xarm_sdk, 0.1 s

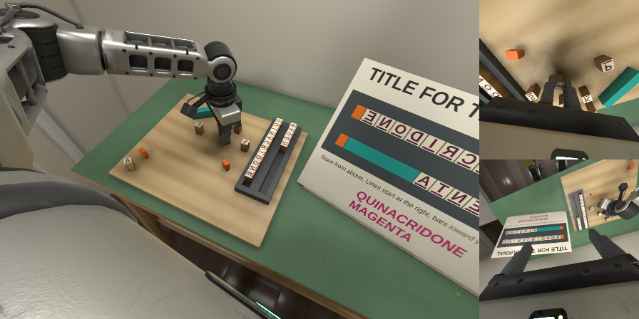R 402 28 463, 0 0 -100, 0 100 0, 110. L 437 291 45, 0 0 -100, 55 84 0, 17. Base. Head 32 53. Camera 103 39 497, 51 31 -80, 52 -85 0
right.set_servo_cartesian([402.3, 27.9, 462.9, 180.0, 0.0, -180.0])
right.set_gripper_position(850)
left.set_servo_cartesian([437.3, 291.0, 45.0, 180.0, 0.3, 146.7])
left.set_gripper_position(132)
base.move(0.0, 0.0, 0.0)
head.move(31.5, 53.4)

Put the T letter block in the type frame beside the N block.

right.set_servo_cartesian([402.5, 27.8, 462.9, 180.0, 0.0, -180.0])
left.set_servo_cartesian([437.3, 291.0, 60.0, 180.0, 0.3, 146.8])
left.set_gripper_position(77)
head.move(31.5, 53.3)
